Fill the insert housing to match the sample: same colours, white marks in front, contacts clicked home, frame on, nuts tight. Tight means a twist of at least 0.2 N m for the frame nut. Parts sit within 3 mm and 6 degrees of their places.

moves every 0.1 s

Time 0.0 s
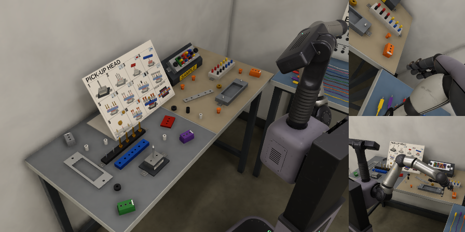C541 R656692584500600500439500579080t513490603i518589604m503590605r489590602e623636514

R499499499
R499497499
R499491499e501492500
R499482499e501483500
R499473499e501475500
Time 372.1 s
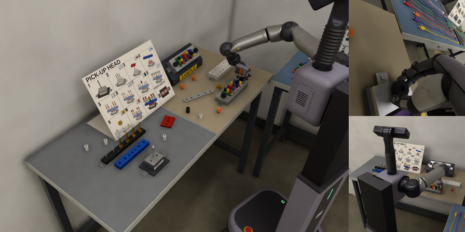C541 R589735600500600500600500491017t510523604i520553606m505553605r492536547e631663586

R500499500501543500500t508525491i498486495
R500499500500543500500
R500499500500542500500
R500499500500532500500
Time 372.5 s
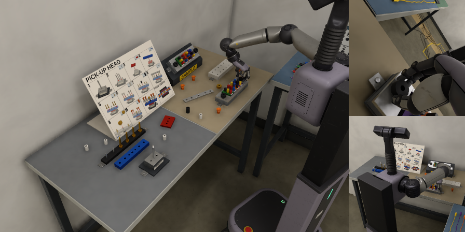C541 R589735600500600500585500447017t509523604i520553606m505553605r492536547e632666587

Rt510525490
hold
Rt513525491m499489495
hold
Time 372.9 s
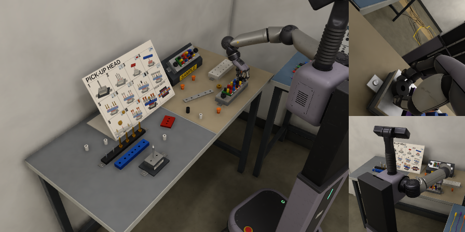C541 R589735600501600500576499435017t508524604i520553605m506554605r492536547e633667587

hold
R500499499500515501500
R500499499500528501500t514525490
R500499499500527500500
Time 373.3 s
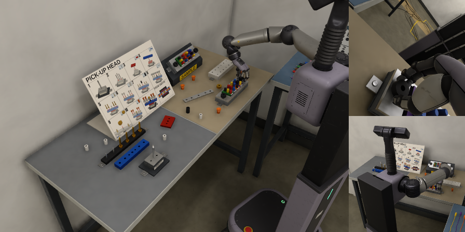C541 R589735600500600500568500426017t508524604i520553605m505554605r492536547e634667588

R500499499500518500500
hold
Rt515525490m499488495
hold
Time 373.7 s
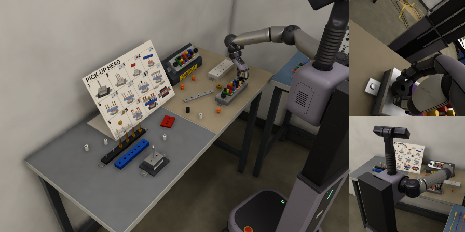C541 R589735600500600500556500417017t508524604i521553605m505554605r492536547e636668589

Rt516525490
R500499500500508500500
R500499499500522500500
R500499499500528500500
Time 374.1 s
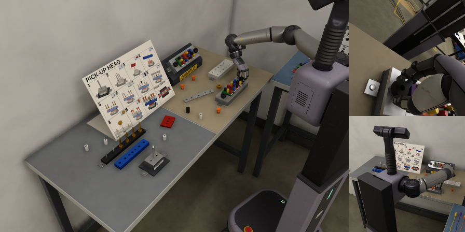C541 R589735600500600500546500411016t508524604i521553606m504553605r492536547e637668589

R500499500500523500500t517526490i497485494
Rm500491496
hold
R502499500i495483493
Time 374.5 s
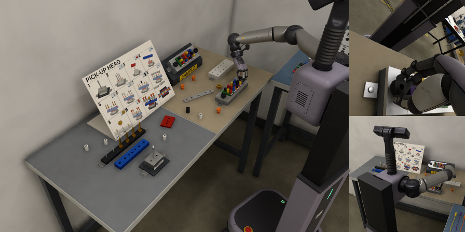C541 R588735600500600499533499406015t508525604i522554606m504551604r492536547e639668590

hold
R502499500501503500500
R502499500501515500500
R504499501501527500500t515524490m501496498
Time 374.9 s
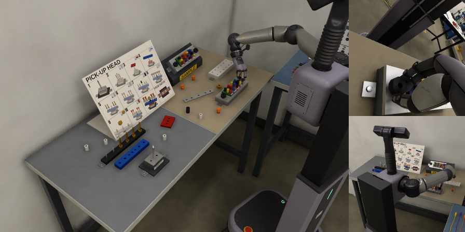C541 R587735600500600500530500404013t511525604i518555606m504548603r492536547e640668590

R505499501500526500500
R505499501500518500500
hold
hold
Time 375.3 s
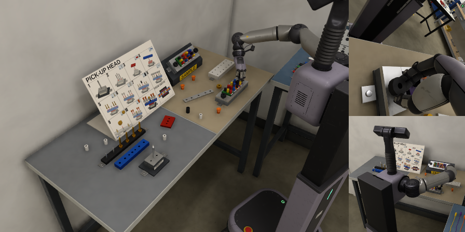C541 R587735600500600500508500400013t508526604i518554605m505549603r492536547e645667592

hold
hold
R505499501500515499500
R505499501500527499500
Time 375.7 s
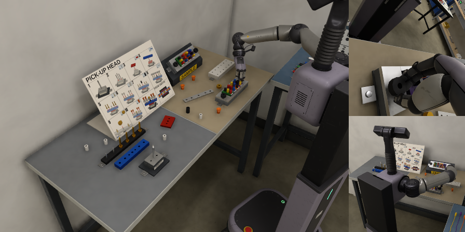C541 R587735600500600500501500400013t508526603i518554605m505549603r492536547e646667592

R506499501500527499500
R506499500500518500500t508521491i500486495m500494497
Rt507522491i500484495m500494498
hold
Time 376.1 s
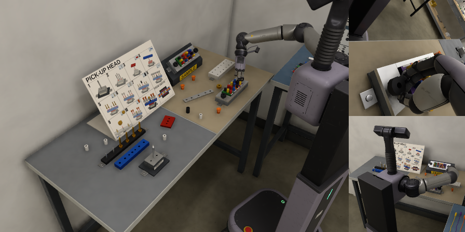C541 R587735600500600500481500402004t505532601i519553605m505545602r492536547e651667593

hold
hold
R507499500t510514495i499486496m499498499
Rt509501500i500496498m500507501r500499503
Rt507487503i500507500m500516503r500498506
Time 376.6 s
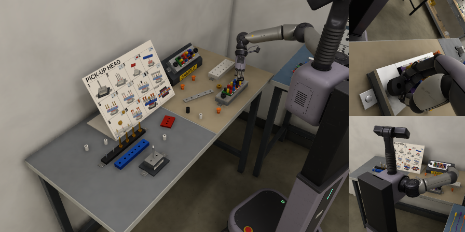C541 R587735600499600500480500402006t504532601i520554606m505548602r492535549e652667593

Rt506482503i500511499m501517503r500497506
Rt508481502i500511499m500516502r500499505
Rt509486501i500507500m500510501r500500503
Rt504495500i500502500m500504500r500501502
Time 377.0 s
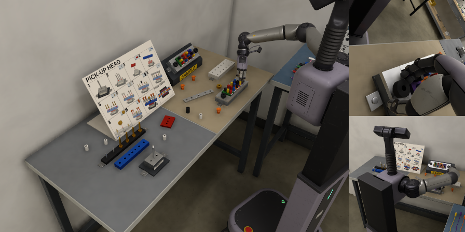C541 R589735601500600500480500402040t513512604i520566605m505564605r492533555e652667593

Rt501500500
hold
Rt499502500m500503501
hold
Rm500504501
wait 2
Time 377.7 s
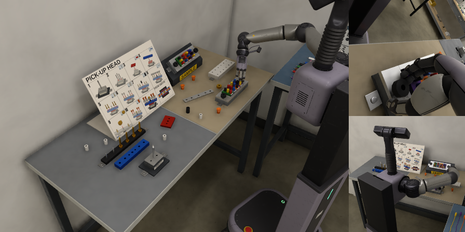C541 R589735601500600500481500402037t513514604i520565605m506563605r492534556e652667593

R498484496m499505501
R497470495500499500500t499499500i500501500m499506501
R495467493500494500500m499506500
R495474492500488500500m500501500
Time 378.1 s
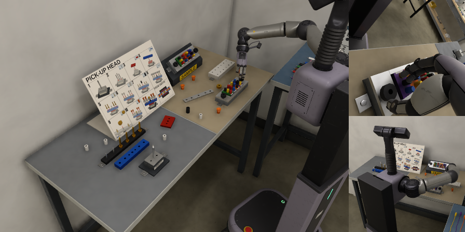C541 R588728600500600500482500402041t513513604i520566605m505568606r492534556e653663593

R495485492500482500500m501498499
R495491493500478500500m501497500
R495494493500475500500
R495496493500475500500m500499500
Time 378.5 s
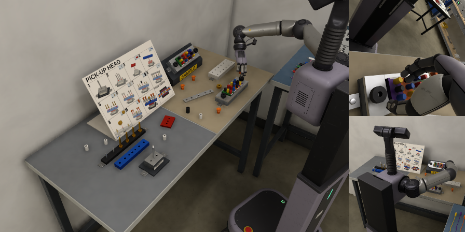C541 R586724597500600500508500400040t512513604i520566605m506566605r492534556e647662592

R495497492501474500500
R495497492501474500500
R494498492500474500500
R494498492500475499500
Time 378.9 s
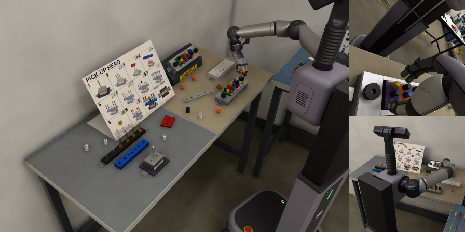C541 R585724595500600500536500407040t512513604i520566605m505566605r492534556e640662590

R493499491500475499500
R493499491500475500500
R494499490500474500500
R494499490500474500500
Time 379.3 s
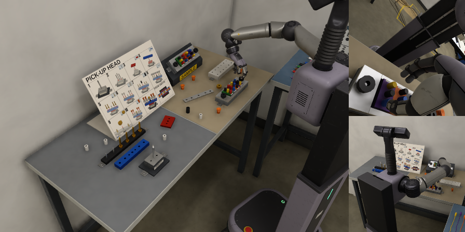C541 R583724593500600500560500420040t512513604i520566605m505566605r492534556e634662588

R494499491501474500500
R493499491501474500500
R493499491500475500500
R494499490500475500500e485491491
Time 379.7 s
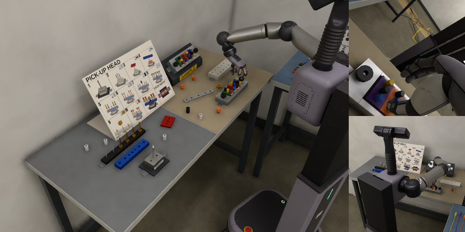C541 R581724591500600500578500438040t512513604i520566605m505566605r492534556e629661585

R494499490500475500500e484488490
R494499490500474500500e486485489
R494499491500474500500e486486489
R494499491500474500500
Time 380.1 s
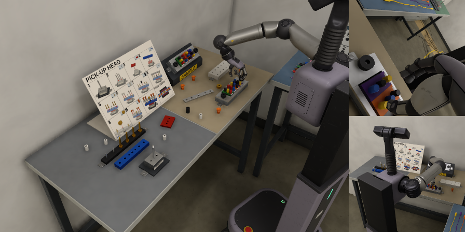C541 R579724587500600500594500465040t512513604i520566605m505566605r492534556e625657582

R494499491500475500500
R494499491501475500500
R494499491501475500500
R494499491500474500500
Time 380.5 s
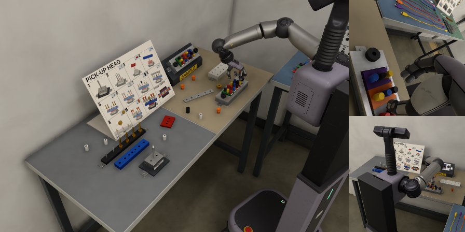C541 R577724585500600500599500489040t512513604i520566605m505566605r492534556e622654579

R494499491500474500500
R493499491500474500500
R493499491500474500500
R494500491500475500500
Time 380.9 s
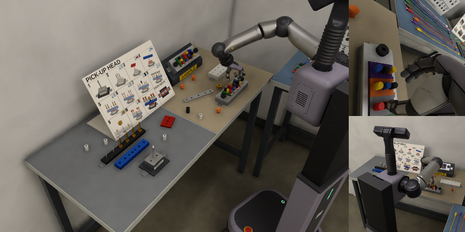C541 R575724582500600500598500522040t512513604i520566605m505566605r492534556e620652578

R494499491500475500500
R494499491500475500500
R494499491500474500500
R494500491500474500500
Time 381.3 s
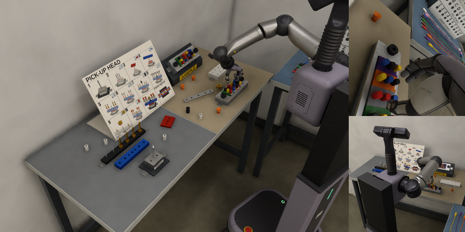C541 R573724580500600500588500548040t512513604i520566605m505566605r492534556e620650576

R494499491500474500500
R494499491500475500500
R494499491500475500500
R494499491500475500500
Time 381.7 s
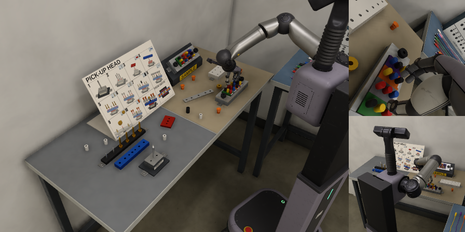C541 R571724577500600500571500571040t512513604i520566605m505566605r492534556e620648576

R494499491500474500500
R494500491500474500500
R494500491500474500500
R494499491500475501500
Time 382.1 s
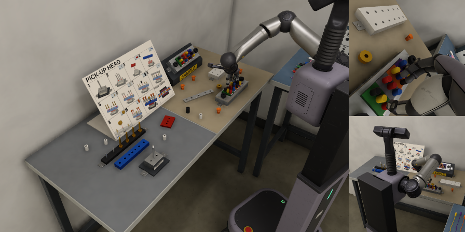C541 R569724575500600500551500586040t512513604i520566605m505566605r492534556e620645575

R494499491500475501500
R494499491500475500500
R494499491500474500500
R493499491500474500500
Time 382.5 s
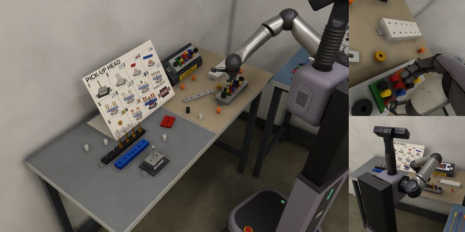C541 R567724572500600500525500597040t512513604i520566605m505566605r492534556e622643575

R493500491500474500500
R494500491500475500500
R494500492500475500500
R495499492500474500500
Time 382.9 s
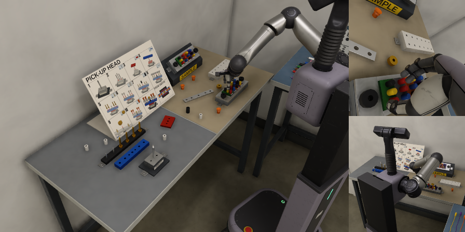C541 R565724570500600500497500600040t512513604i520566605m505566605r492534556e624641576

R495500492500474500500
R495500492500474501500
R495500493500475501500
R495500493500475500500
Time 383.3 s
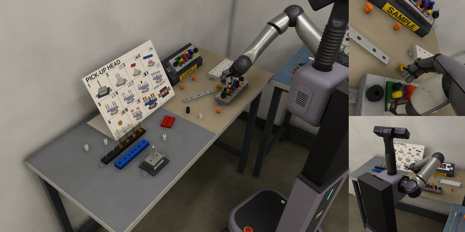C541 R564724567500600500465500594040t512513604i520566605m505566605r492534556e627640577

R496501494500475500500
R496502494500475500500
R495506492500479500500
R494510491500485500500
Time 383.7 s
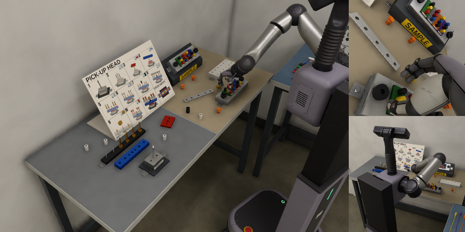C541 R562725566500600500444500583040t512513604i520566605m505566605r492534556e630639579

R495510492
R497506495500496500500
hold
hold
hold
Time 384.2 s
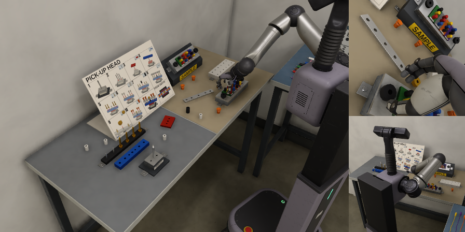C541 R561727564500600500438500579040t512513604i520566605m505566605r492534556e629640579

R499508499
R499516499
R499521499
R500520499
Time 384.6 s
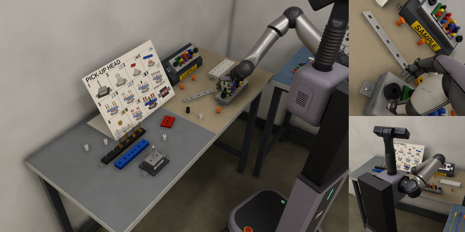C541 R561730564500600500438500579040t512513604i520566605m505566605r492534556e627643579

R500513499501500501500
hold
R500502499
R500500499500500500500
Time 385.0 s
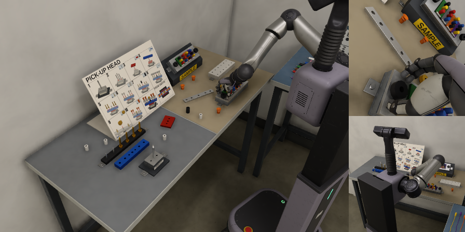C541 R561734564500600500438499579040t512513604i520566605m505566605r492534556e626645579

hold
hold
R500500499
Rt500504500i500496500m500496500
Rt500505500i500495500m500495500
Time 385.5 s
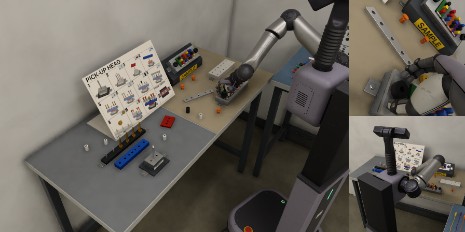C541 R561735564500600500438500579037t512514604i520564605m505564605r492534556e626645579

R500500499m500495500
Rt500504500i500496500m500495500
Rt500503500i500496500m500495500
Rt500503500i500496500m500495500
